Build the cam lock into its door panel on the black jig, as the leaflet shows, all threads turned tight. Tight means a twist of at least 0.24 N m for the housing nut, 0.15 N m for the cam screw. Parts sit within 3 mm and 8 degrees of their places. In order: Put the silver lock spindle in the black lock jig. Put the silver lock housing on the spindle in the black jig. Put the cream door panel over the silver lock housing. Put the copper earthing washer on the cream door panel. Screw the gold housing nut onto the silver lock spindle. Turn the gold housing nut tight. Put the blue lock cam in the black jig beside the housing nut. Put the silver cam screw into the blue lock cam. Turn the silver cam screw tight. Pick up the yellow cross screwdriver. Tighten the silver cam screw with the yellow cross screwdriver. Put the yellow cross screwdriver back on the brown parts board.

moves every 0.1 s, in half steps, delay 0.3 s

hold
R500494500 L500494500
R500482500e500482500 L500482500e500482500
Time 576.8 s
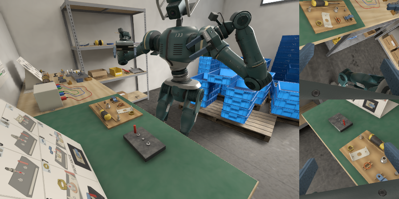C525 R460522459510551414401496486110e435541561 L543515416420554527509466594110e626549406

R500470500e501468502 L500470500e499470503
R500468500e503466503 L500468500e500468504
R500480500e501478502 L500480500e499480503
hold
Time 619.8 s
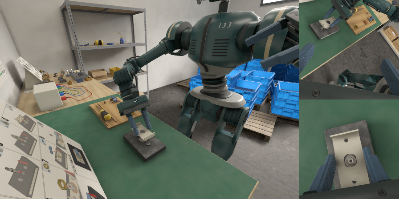C525 R488578351532585458420501440045e471537448 L563509339425554538522466591110e644543318

hold
R499504503500498500500
R499508503
R499512503
R500512500
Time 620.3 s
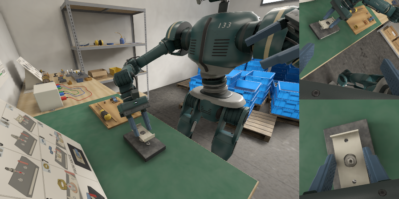C525 R488579351532585458420501440045e471538448 L563509339425554538522466591110e644543318

R500510500
R502508499498498501500
R500508500500488500500
R501506502500480500500
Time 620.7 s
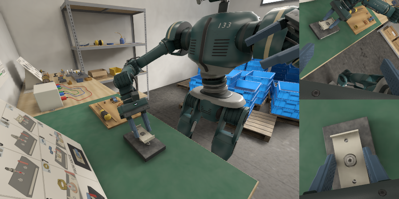C525 R488581352533585458421501439045e471538449 L563509339425554538522466591110e644543318

R500502500500496500500
R499502498500516500500
R499502498500526500500
R500502500498524501500
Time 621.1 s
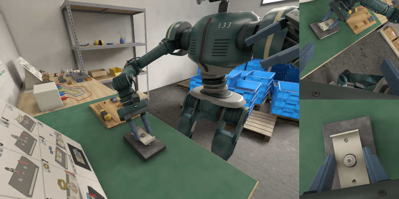C525 R488583351536585461426500433045e471539448 L563509339425554538522466591110e644543318

R501502502500506500500
R501500502500486500500
R500500500500486500500
R499500498500494500500
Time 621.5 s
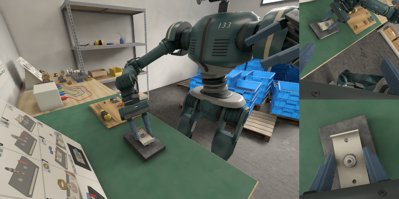C525 R488583351529585456417500445045e471539450 L563509339425554538522466591110e644543318

hold
R500500500
hold
hold
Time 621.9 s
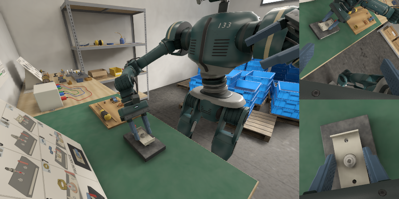C525 R488584351532585458421500439045e472539449 L563509339425554538522466591110e644543318

R500506500
R500512500
R500514500
R500512500
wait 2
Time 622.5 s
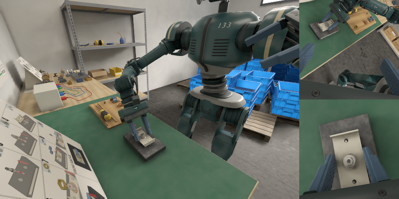C525 R488585352532585458421500439045e472540449 L563509339425554538522466591110e644543318

hold
R500502500
R500506500
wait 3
R499506498500500500510
